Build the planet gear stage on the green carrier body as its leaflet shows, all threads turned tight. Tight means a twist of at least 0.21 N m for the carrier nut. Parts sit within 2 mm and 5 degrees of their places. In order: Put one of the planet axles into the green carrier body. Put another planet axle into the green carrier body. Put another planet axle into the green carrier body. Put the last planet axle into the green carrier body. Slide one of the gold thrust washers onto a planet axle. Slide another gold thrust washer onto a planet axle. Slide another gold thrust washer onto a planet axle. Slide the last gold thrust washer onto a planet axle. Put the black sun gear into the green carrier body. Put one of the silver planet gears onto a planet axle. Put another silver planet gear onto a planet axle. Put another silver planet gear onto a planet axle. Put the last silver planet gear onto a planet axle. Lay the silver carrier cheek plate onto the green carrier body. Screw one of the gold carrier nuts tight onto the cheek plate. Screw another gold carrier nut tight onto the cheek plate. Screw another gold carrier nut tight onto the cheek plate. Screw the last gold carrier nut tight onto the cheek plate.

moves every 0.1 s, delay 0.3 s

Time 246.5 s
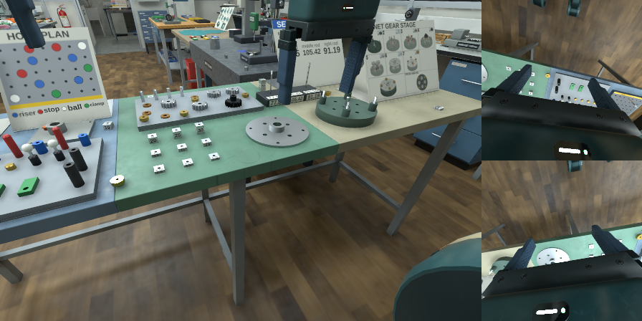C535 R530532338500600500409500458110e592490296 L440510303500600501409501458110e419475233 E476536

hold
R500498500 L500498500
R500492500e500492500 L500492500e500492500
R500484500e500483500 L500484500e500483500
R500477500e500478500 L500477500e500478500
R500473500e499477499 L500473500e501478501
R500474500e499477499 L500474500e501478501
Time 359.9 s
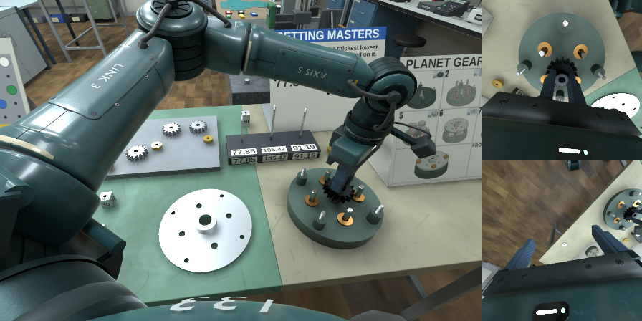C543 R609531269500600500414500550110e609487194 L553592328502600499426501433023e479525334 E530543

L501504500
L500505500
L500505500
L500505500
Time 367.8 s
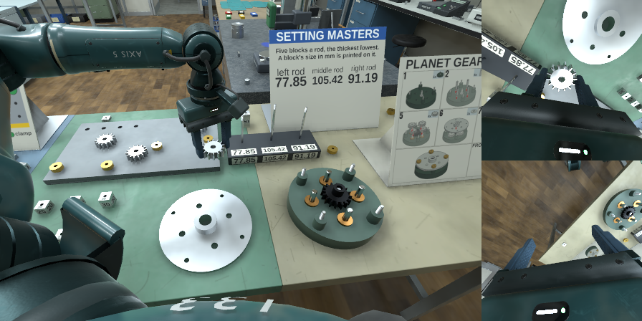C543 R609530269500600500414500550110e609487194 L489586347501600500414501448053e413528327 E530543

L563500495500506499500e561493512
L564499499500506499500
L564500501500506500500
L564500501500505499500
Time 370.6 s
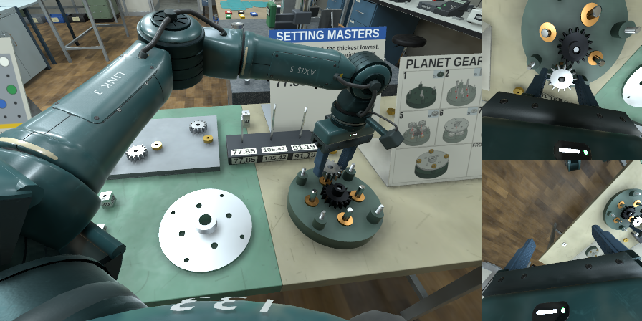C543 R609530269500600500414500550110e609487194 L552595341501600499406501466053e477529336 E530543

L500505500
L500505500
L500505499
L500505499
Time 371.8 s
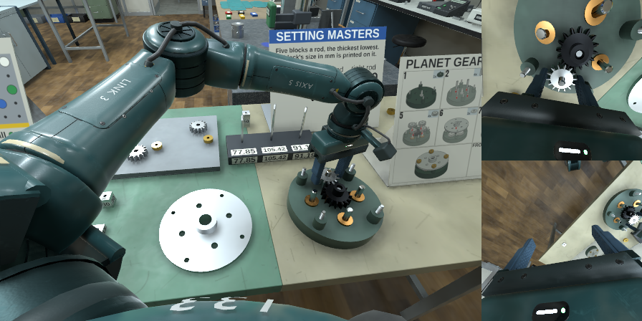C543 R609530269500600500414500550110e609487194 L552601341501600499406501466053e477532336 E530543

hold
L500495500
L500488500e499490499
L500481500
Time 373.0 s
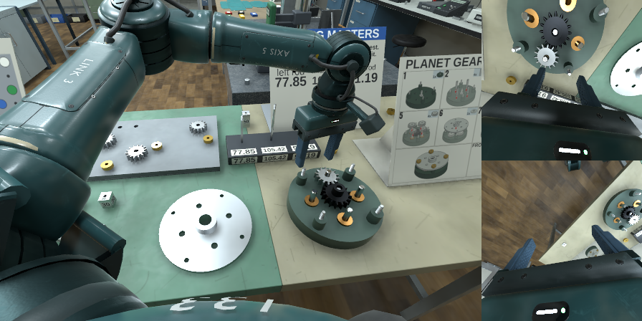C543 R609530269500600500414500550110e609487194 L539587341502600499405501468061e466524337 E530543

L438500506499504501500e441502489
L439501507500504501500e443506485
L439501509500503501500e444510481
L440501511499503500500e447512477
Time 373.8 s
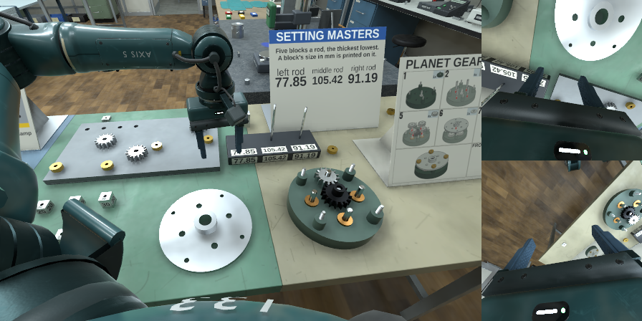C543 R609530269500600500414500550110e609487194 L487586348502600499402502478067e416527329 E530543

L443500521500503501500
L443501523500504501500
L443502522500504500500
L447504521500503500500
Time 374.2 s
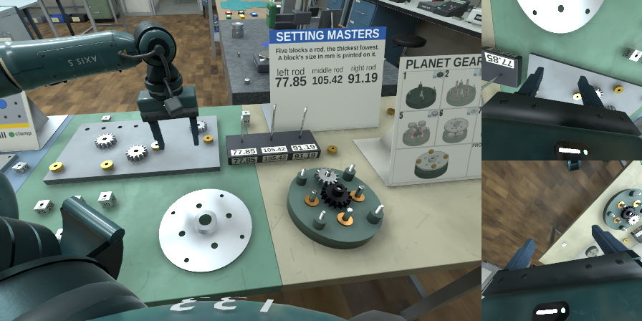C543 R609530269500600500414500550110e609487194 L463586355502600500402502482067e399534317 E530543

L453508519500503501500
L464513515
L476519510
L488517506
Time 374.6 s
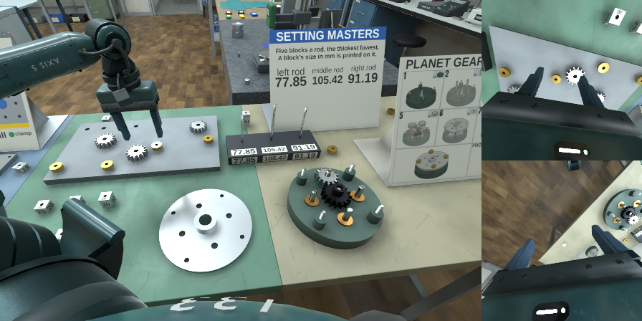C543 R609530269500600500414500550110e609487194 L439588364502600499401502488067e391539307 E530543

L495509502
L499502500501500500500
hold
hold
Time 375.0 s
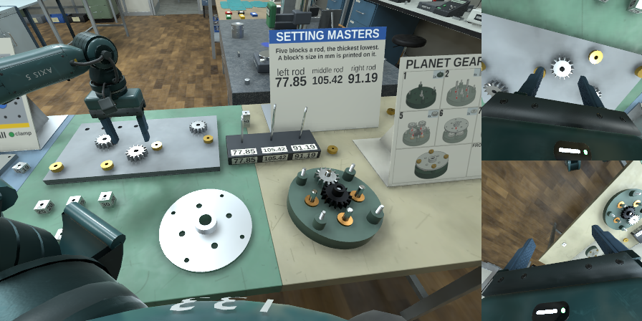C543 R609530269500600500414500550110e609487194 L430594368501600499401501489067e389540305 E530543

hold
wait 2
L501512501
L501524502
L500528501
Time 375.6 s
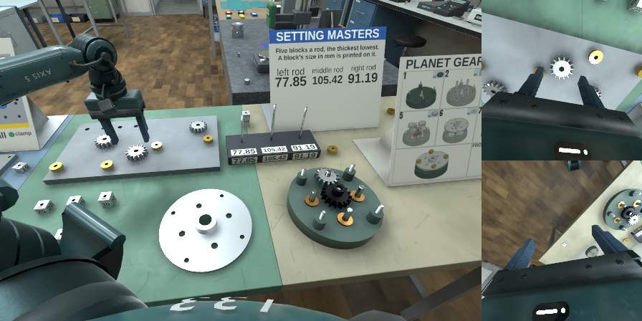C543 R609530269500600500414500550110e609487194 L430594368501600500401501489067e389541304 E530543

L500523500
L500513500
L500505500500500500476
hold
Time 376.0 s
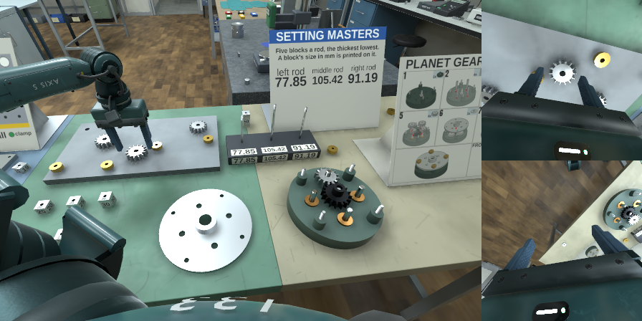C543 R609530269500600500414500550110e609487194 L430602368501600500401501489067e389541305 E530543

hold
hold
hold
hold
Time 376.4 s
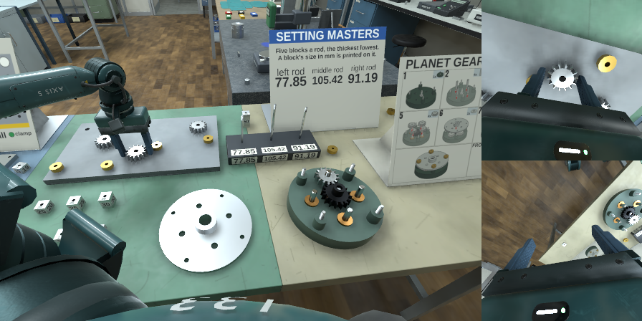C543 R609530269500600500414500550110e609487194 L430606368501600500401501489057e390541305 E530543

L500498500
L500490500
L501480500
L507466498
L514456494
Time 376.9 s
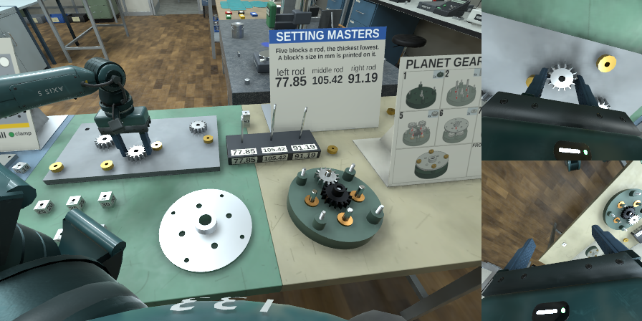C543 R609530269500600500414500550110e609487194 L430605368501600500401501489053e390541305 E530543

L530461487500501500500
L545475480500503500500
L553488477500503500500
Re500500499 L555496476500503500500e516488519
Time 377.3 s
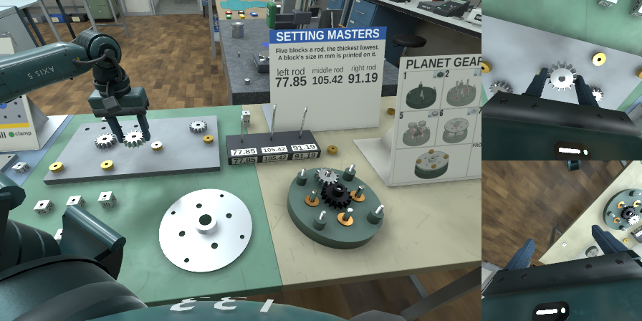C543 R609530269500600500414500550110e609487194 L434590367501600500401501489053e390540305 E530543

L555500476500503500500
L555499477500503500500
L556500476499503500500
L556499476500503499500
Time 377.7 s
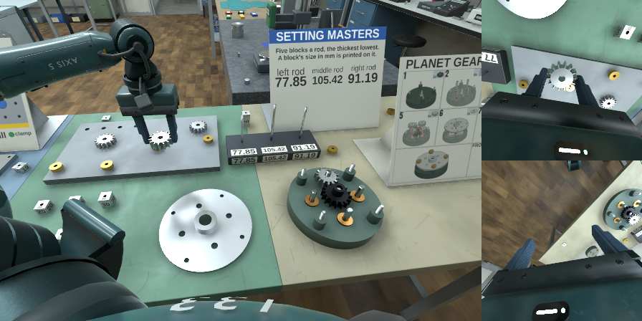C543 R609530269500600500414500550110e609487194 L457586357501600500400501494053e394537311 E530543

L556500476500503499500e537484526
L556499476500503499500e542482525
L556499476
L556499476500502500500
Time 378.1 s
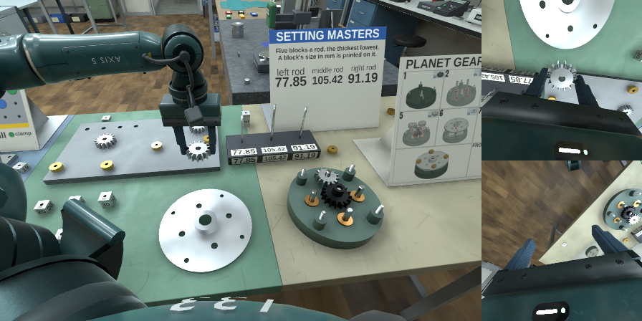C543 R609530269500600500414500550110e609487194 L481586346501600500400501498053e406531323 E530543

L556499477500503500500
L556499477500503499500e555491514
L556500476500503499500e557490509
L556499476500503499500
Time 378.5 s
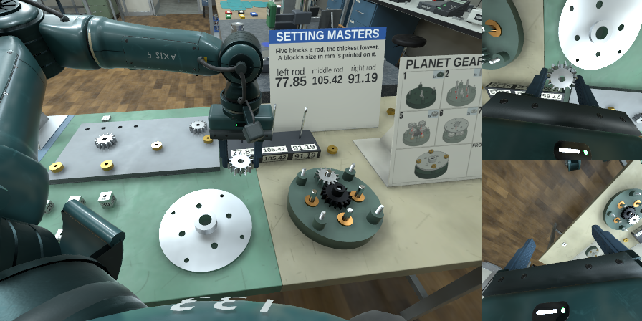C543 R609530269500600500414500550110e609487194 L505586336500600500400500502053e426525333 E530543

L556499477500503499500
L556499477500503499500
L555500477500503499500
L552502478500503499500e554500488
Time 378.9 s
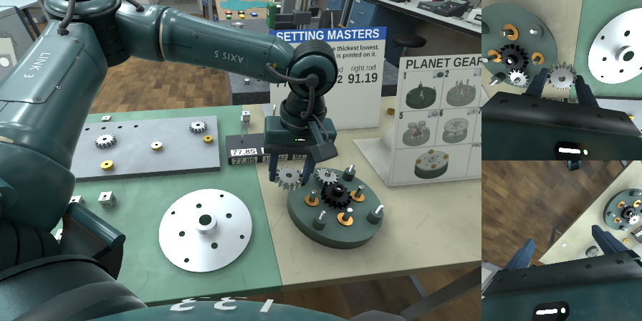C543 R609531269500600500414500550110e609487194 L528586326501600500400501506053e451521337 E530543

L539508484
L524513491501501500500
L511510497
hold
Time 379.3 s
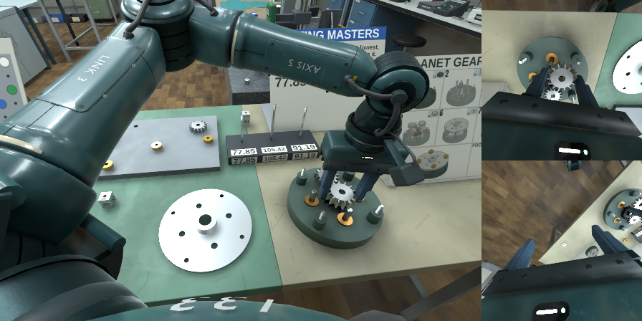C543 R609530269500600500414500550110e609487194 L551587316501600499401501510053e475521335 E530543

hold
hold
hold
hold
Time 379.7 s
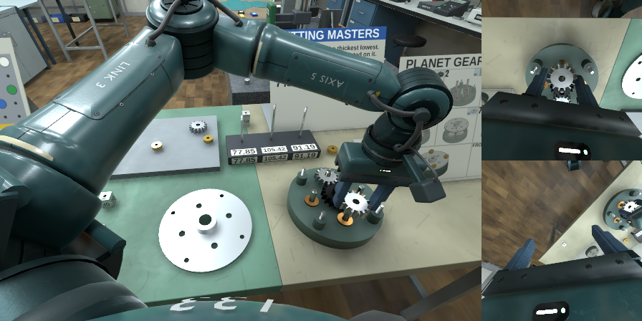C543 R609530269500600500414500550110e609487194 L555590314501600500401501511053e483523333 E530543

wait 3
L500501501
L499503501499500499500
L499504501
L500504500
L500505500
L500505500
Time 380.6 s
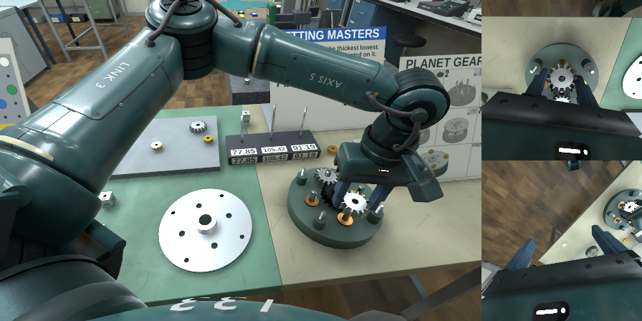C543 R609530269500600500414500550110e609487194 L555591315501600499401501510053e482524333 E530543

L500504500
L501504500
L501504500
L500505500
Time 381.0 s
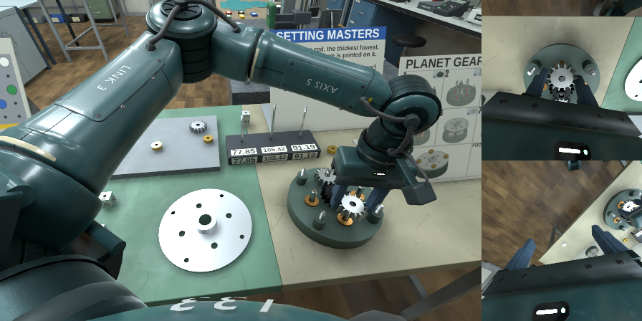C543 R609530269500600500414500550110e609487194 L555593315502600499401502511053e482525333 E530543

L499505500
L499504499
L500504500
L500505500
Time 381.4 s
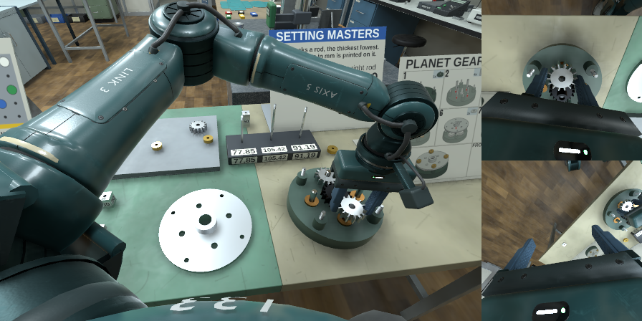C543 R609530269500600500414500550110e609487194 L555595315502600499401502511053e482526333 E530543

L500505500
L500504500
L500504500
L500504500
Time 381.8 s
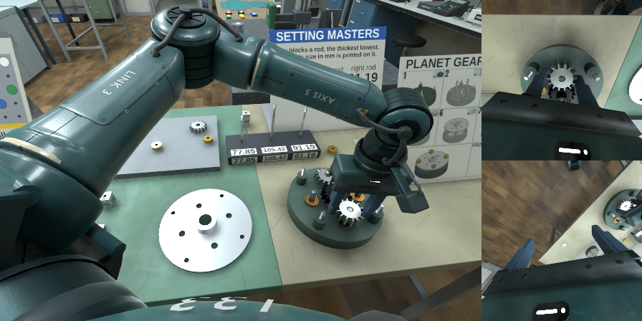C543 R609530269500600500414500550110e609487194 L555598315502600499401502511053e482527333 E530543

L500504500
L500504499
L500503499
L500502500
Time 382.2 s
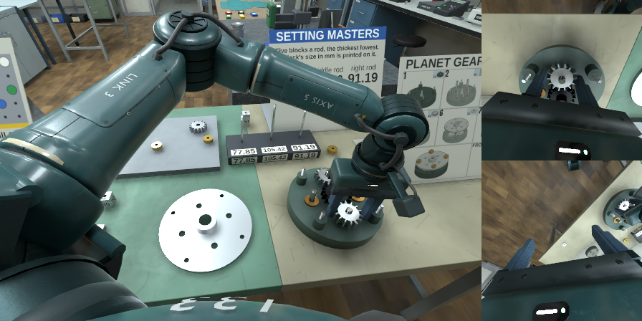C543 R609530269500600500414500550110e609487194 L555600315502600499401502511053e483528334 E530543

hold
hold
L500499500
hold
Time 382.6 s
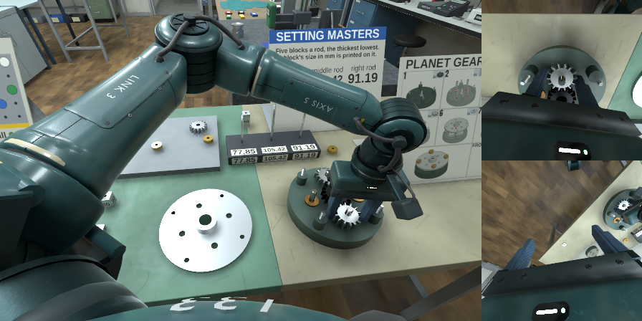C543 R609530269500600500414500550110e609487194 L555601315502600499401502511053e483529334 E530543

hold
hold
L500500500500500500510
L500500500500500500507
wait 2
L500498500
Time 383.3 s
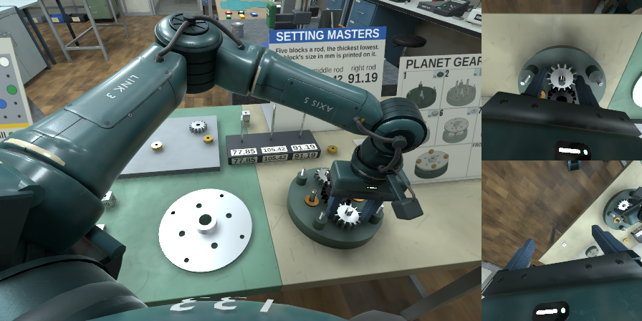C543 R609530269500600500414500550110e609487194 L555601315502600499401502511060e483529334 E530543

L500491500
L500484500
L500478500
L494475503
